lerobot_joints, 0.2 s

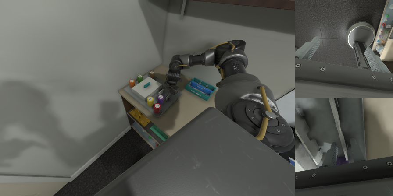R joints 92 63 -115 102 -67 -4 26, 445 -473 40, 0 0 -100, -98 -20 0, 32. L joints 164 -14 128 139 28 39 148, 305 391 368, 0 0 -100, 0 -100 0, 110. Torso joints 791. Base. Head -34 50. Camera 114 -44 632, 53 -36 -77, -56 -83 0
{"right_j1.pos": 92.0, "right_j2.pos": 63.4, "right_j3.pos": -115.4, "right_j4.pos": 101.8, "right_j5.pos": -66.9, "right_j6.pos": -3.7, "right_j7.pos": 25.7, "right_grip.pos": 29, "left_j1.pos": 163.7, "left_j2.pos": -13.8, "left_j3.pos": 127.9, "left_j4.pos": 138.7, "left_j5.pos": 27.5, "left_j6.pos": 38.5, "left_j7.pos": 147.7, "left_grip.pos": 100, "t1.pos": 790.7, "forward.pos": 0.0, "left.pos": 0.0, "turn_left.pos": 0.0, "pan.pos": -34.3, "tilt.pos": 49.9}

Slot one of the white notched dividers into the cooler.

{"right_j1.pos": 91.9, "right_j2.pos": 63.5, "right_j3.pos": -115.4, "right_j4.pos": 102.2, "right_j5.pos": -66.7, "right_j6.pos": -4.4, "right_j7.pos": 26.0, "right_grip.pos": 0, "left_j1.pos": 163.8, "left_j2.pos": -13.8, "left_j3.pos": 127.9, "left_j4.pos": 138.7, "left_j5.pos": 27.5, "left_j6.pos": 38.5, "left_j7.pos": 147.7, "left_grip.pos": 100, "t1.pos": 790.7, "forward.pos": 0.0, "left.pos": 0.0, "turn_left.pos": 0.0, "pan.pos": -34.2, "tilt.pos": 49.9}
